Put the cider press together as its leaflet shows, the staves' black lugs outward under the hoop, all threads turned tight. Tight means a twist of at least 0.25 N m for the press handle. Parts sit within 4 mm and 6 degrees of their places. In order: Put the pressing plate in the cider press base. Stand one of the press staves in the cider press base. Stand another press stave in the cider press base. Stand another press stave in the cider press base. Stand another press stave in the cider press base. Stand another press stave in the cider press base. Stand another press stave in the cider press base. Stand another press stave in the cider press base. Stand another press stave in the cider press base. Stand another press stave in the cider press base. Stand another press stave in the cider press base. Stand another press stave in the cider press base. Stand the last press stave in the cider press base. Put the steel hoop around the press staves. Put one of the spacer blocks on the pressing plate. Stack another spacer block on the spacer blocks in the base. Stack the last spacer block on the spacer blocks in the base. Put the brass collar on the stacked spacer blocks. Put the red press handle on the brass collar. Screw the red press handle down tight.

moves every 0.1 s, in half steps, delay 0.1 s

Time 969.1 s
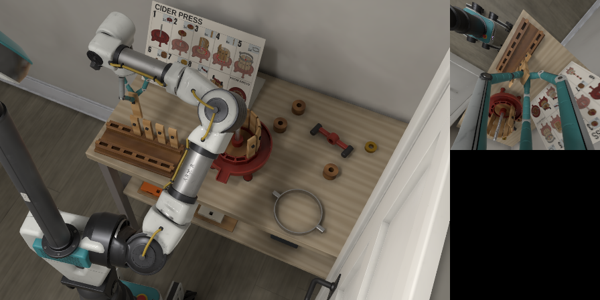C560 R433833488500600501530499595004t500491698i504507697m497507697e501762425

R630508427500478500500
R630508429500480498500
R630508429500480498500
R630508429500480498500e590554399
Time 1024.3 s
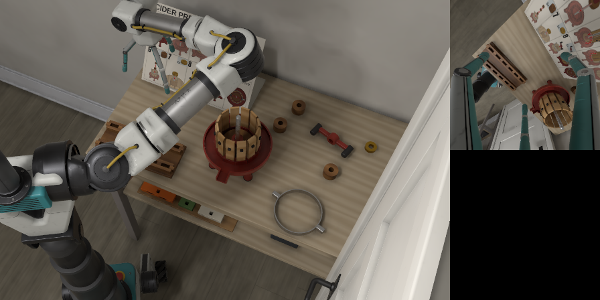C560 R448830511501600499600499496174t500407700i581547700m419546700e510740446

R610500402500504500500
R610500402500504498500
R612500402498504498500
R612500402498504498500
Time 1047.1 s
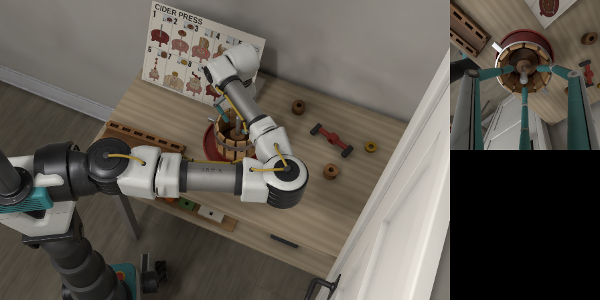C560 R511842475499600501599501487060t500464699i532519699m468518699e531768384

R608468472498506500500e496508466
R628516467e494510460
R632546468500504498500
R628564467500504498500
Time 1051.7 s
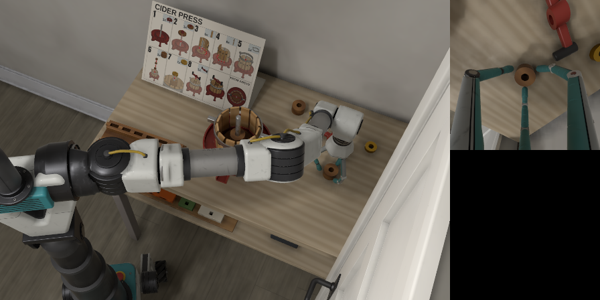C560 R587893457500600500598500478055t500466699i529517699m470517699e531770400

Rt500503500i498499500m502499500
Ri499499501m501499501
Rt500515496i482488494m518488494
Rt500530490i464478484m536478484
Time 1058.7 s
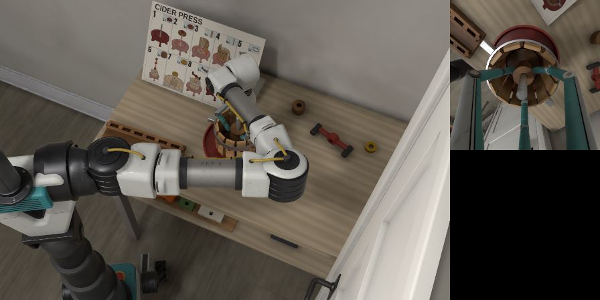C560 R511856474499600500599501488044t500468699i523512699m476512698e531764386

R496416498t500491500i510507500m492506500
R504402502t500494501i508505501m493505501
R515390513500500498500t500499501e502504504
R540404534502500498500t500502500e501506522
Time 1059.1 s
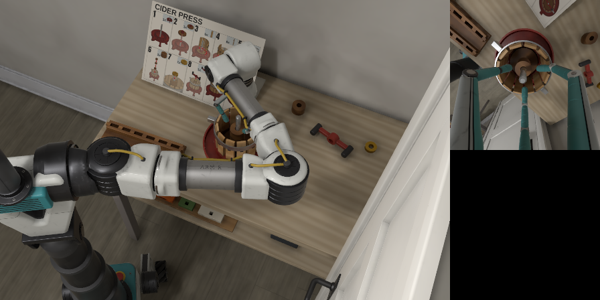C560 R512842475499600500599501488062t500460699i532518699m468518699e531764384

R569442558t500502500m500501500
R590490577502500498500
R597530584
R593554582
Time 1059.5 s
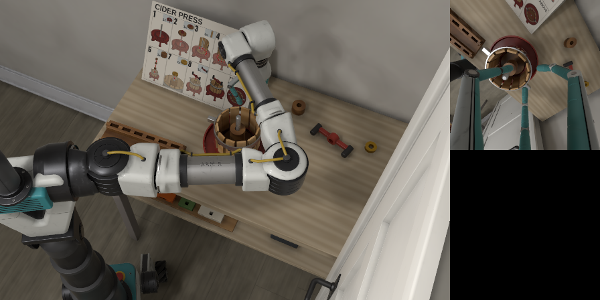C560 R523834485499600501599501488061t500463699i533518700m468519699e531764390

R584566571504500496500
R575572562
R567574554
R561574548504500496500
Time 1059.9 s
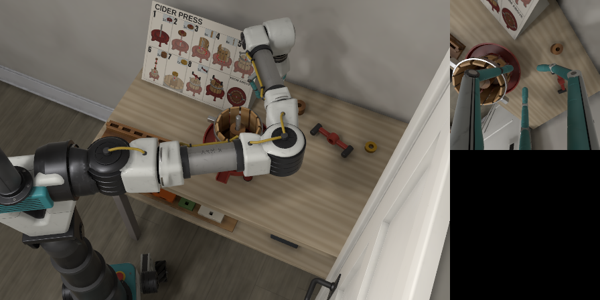C560 R538845498500600502599501488061t500463699i533518700m468519699e531764402

R557574545
R555574545504500496500
R553574545504500496500
R553574545504500496500
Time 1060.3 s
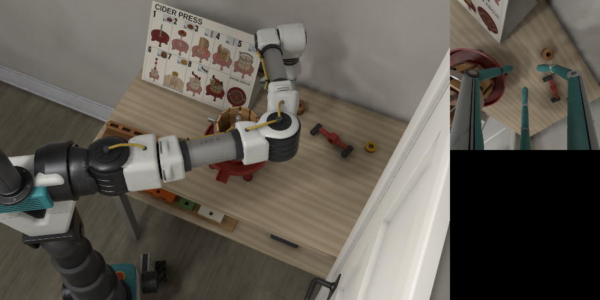C560 R547856505500600503599500488061t500463699i533518700m468519699e529766413

R553574545e471520584
R553572545504500496500e465522590
R553572545
R550566541504500496500
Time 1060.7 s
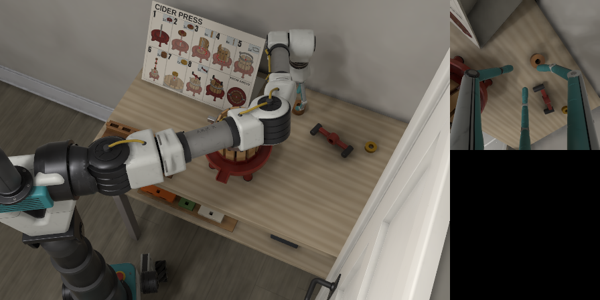C560 R557870513501600504599499488061t500463699i533518700m468519699e525769426

R542556534
R529538524
R513518511
hold
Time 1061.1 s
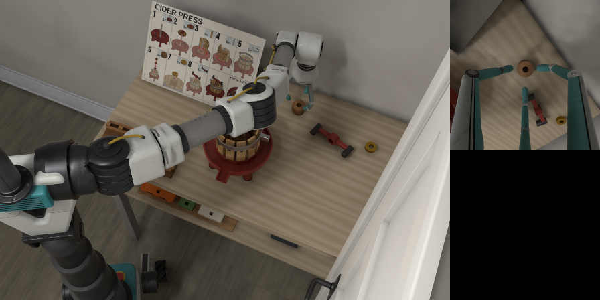C560 R565881521502600506599499488061t500463699i533518700m468519699e517776441

hold
hold
R494496496
R494496496
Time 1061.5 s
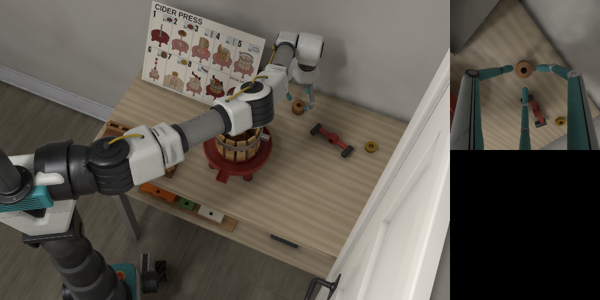C560 R566882521503600506599498488061t500463699i533518700m468519699e516777442

hold
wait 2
R492510494
R490528493502500500500
R490542495
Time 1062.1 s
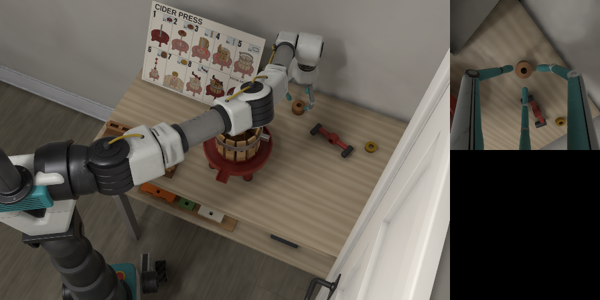C560 R566882521503600506599498488061t500463699i533518700m468519699e516777442

R494546498
R494540498
R494530498t500503500i497499500m502498500
R494516496t500508500i495498500m507496500
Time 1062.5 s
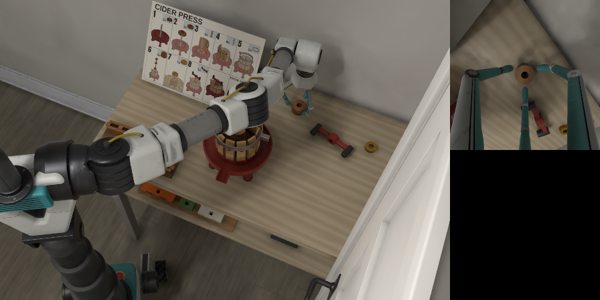C560 R565890522502600507599499488061t500463699i533518700m468519699e512782446

Rt500505500i495497500m504497500
Rt500505500i495497500m504498500
Rt500501500i499499500m501500500
R492492492t500511497i487492496m514492496
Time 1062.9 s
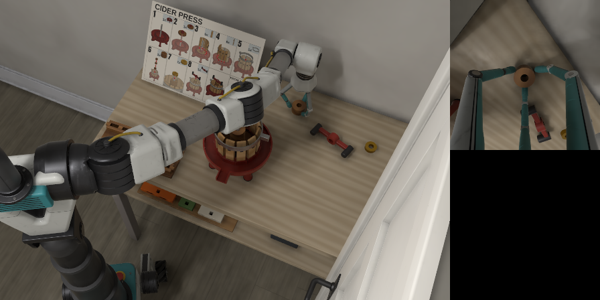C560 R565893522502600507599499488049t500470699i527516700m473515699e510785448

Rt500502500i497499500m502499500
Rt500507499i491495498m508495498
Rt500516496i480488494m520488494
Rt500523493i472483489m528483489
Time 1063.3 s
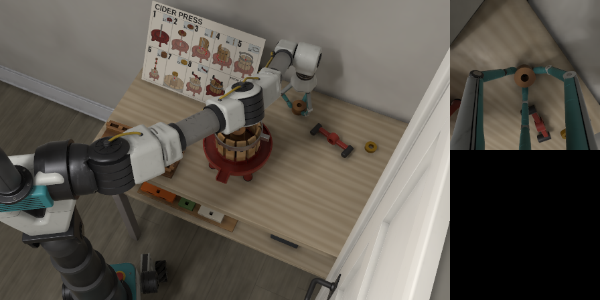C560 R566893522502600507599499488042t500473699i523514699m476514699e511784448

R492488494t500518495i478486492m522486492
R489468489t500513496i483489494m516488494
R483444483t500511497i487491496m513490496
R470420470t500509498i489492497m511491497
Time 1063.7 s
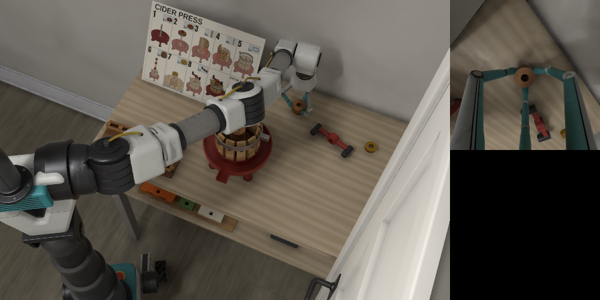C560 R565892522502600507599498488039t500474699i522513699m478514699e512783447

R454406457m511492497
R439396446i489492496
R427390438
R420384433
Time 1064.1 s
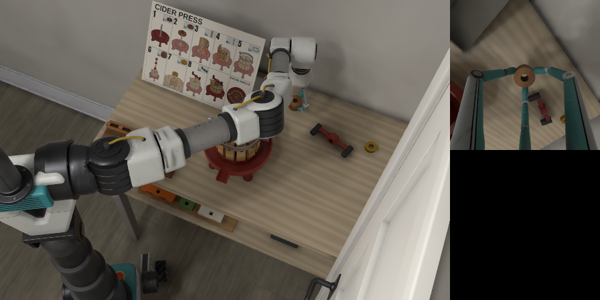C560 R559878516503600507599498488040t500473699i522513699m477514699e523772430

R418382431i490493497m511492497
R418382429
R418382429t500510497i489492496m511491496
R416384431
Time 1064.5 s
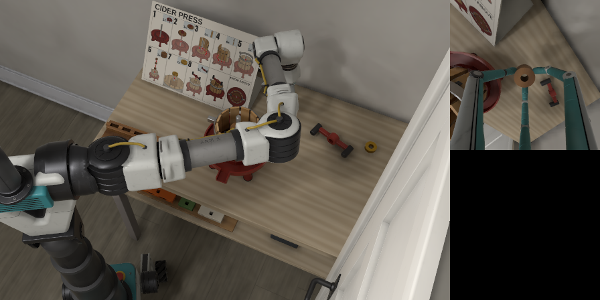C560 R548861507503600508599498488040t500473699i522513699m477514699e530766410

R416386429
R412392425t500514497i486490496m516490495
R406400420t500518495i481487493m520487492
R401416416t500519495i480486493m522486492
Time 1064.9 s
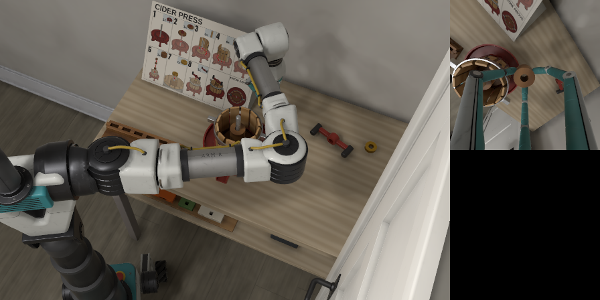C560 R533840494504600508599497488040t500473698i522513699m477513699e531763395

R397434414m520486493
R406460420t500518495m519486493
R424484435t500517495i481487493
R448500457
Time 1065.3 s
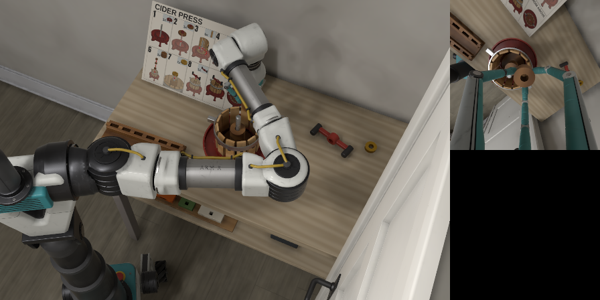C560 R517828480504600508599497488039t500473698i522512699m478513698e531761383

R471504478
Rt500518495i480486493
Rt500519495m520485493
hold
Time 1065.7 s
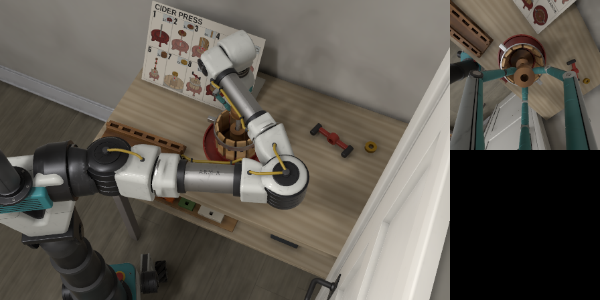C560 R510828474503600507599498488039t500473698i522512699m478513698e531761380

hold
hold
Rt500517496i481486493m519485493
hold
hold
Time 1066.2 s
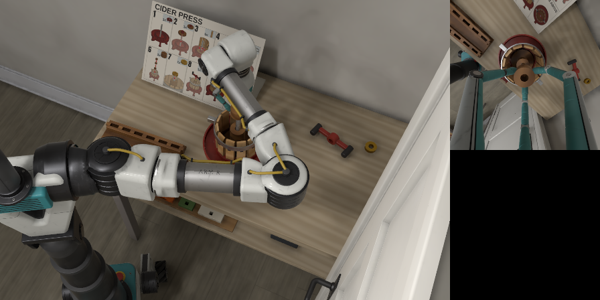C560 R510828474502600507599498488039t500473698i522512699m478513698e531761380

R498510500498500502500i482487494m518486494
R498524500
R498532500
R498534498t500516496i483487494m517486494
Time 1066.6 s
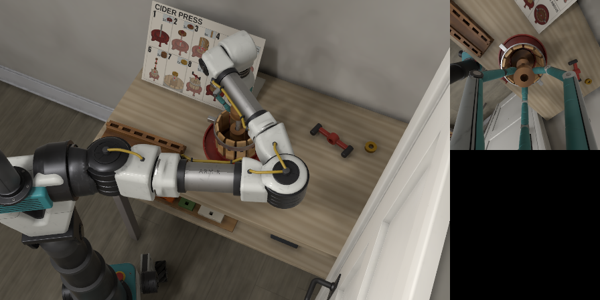C560 R510830474502600506599499488039t500473699i522512699m477513699e531761381

R498542498
R498554498i484488494m516487494
R498566498
R496570500
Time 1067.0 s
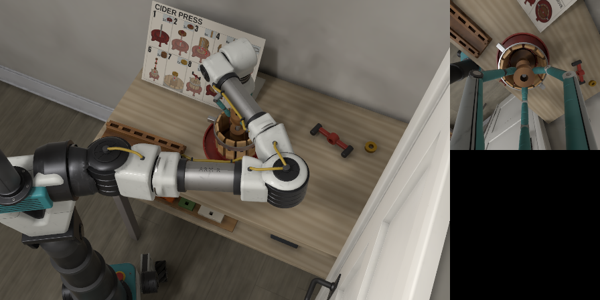C560 R511836475502600506599499488040t500472699i522512699m477512699e531760381

R496560498t500517496i484487494m517486494
R496544498
R498524498
hold
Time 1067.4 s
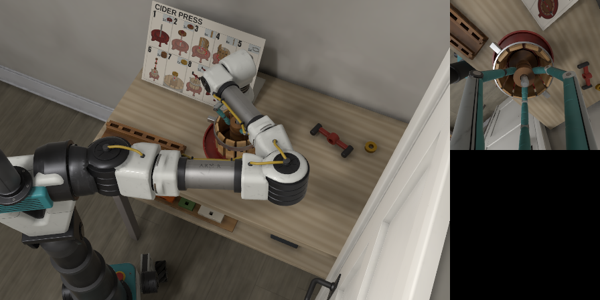C560 R510848475501600506599499488040t500472699i522512699m477512699e531760382

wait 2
Rt500508498i492494497m508493497
Rt500501500i500500501m500500501
Rt500499500i501500500m499500500
Rt500499500i501501500m499501500
Rt500498500i501501500m499501500
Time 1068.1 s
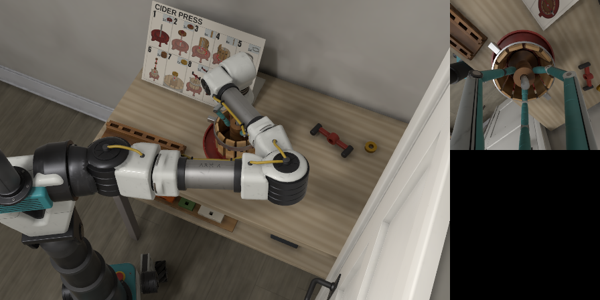C560 R510850475502600506599499488043t500471699i524513699m476513699e531760382

Ri501500500m499500500
R498484498t500498500i502501500m498501500e500510494
R498462498i504502500m497502500e498504494
R498428498m497502500e499504488
R496396498t500499500i502502500e499502490
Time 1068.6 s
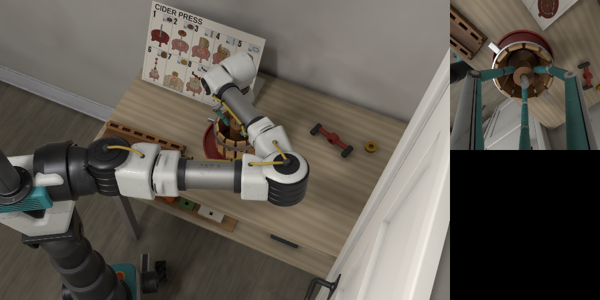C560 R511848475502600506599499488049t500468699i526514699m473515699e531760382

R516392501
R552414501
R578450502
R582476503
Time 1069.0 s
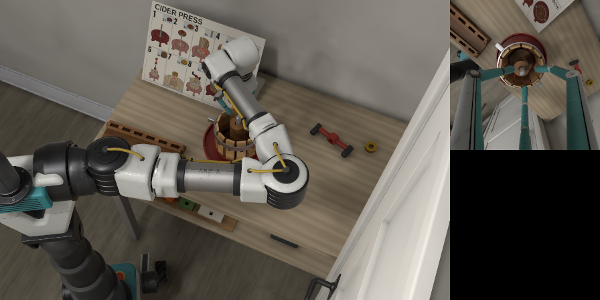C560 R513832475502600506599499488052t500467699i528516699m472516699e531760380

R560490501m499501500
R532494500
hold
hold
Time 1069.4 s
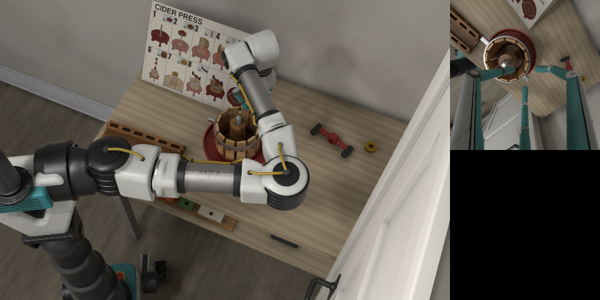C560 R525829475501600506599500488053t500467699i528516699m471516699e530760379

hold
B499500501
B495494510
B488484525
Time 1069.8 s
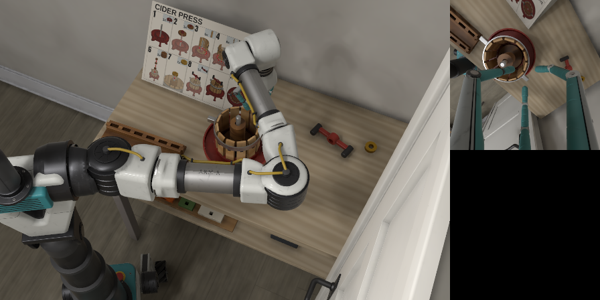C560 R525829476502600506599499488053t500467699i528516699m471517699e530760379

B480473542
R510504499 B473464556
B469457564
B468456566
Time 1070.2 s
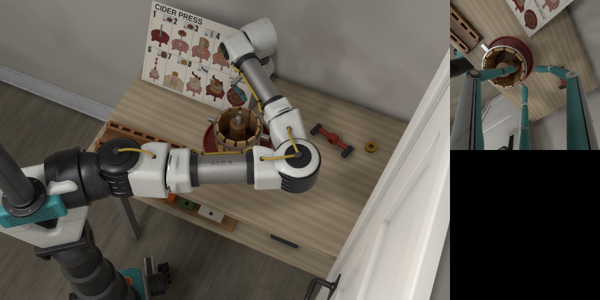C560 R524829486501600506600499502053t500467699i528516699m471517699e540760389

B471460562
B475467553
B482477539
B490488521
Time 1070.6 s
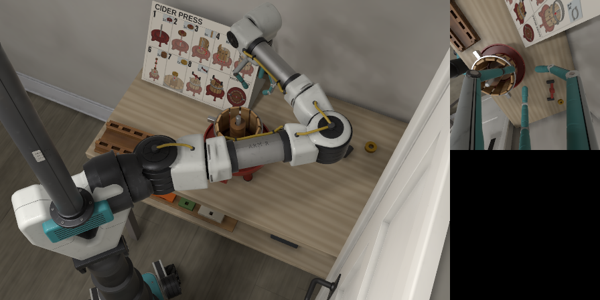C560 R524830500499600506598500518053t500467699i528516699m471517699e556760407

hold
hold
hold
hold
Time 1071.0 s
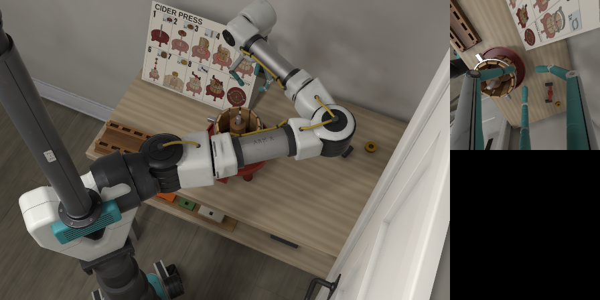C560 R521829501500600506598499521053t500467699i528516699m471517699e558760411

hold
R506502500 B500500500
hold
R498496498
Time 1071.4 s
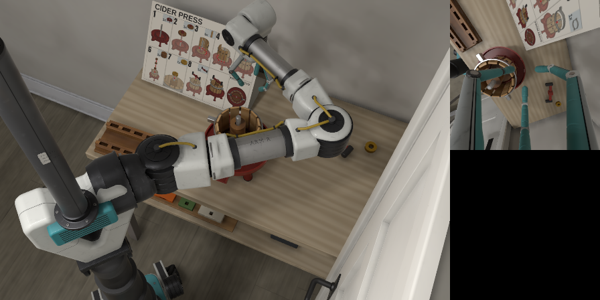C560 R521829501500600506598499521053t500467699i528516699m471517699e557760411

Re500510500
Re500518500
Re500528502
Re500532502
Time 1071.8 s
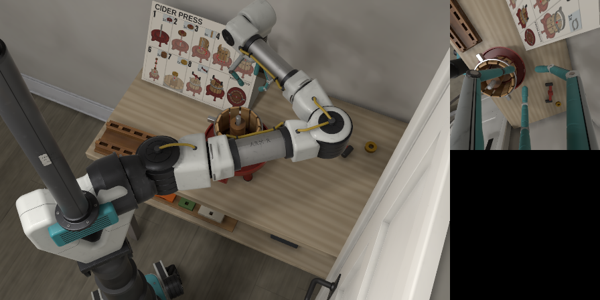C560 R521829501500600506598499521053t500467699i528516699m471517699e557761411

R498494498e500536502
Re498538506
Re498544508
Re497548510
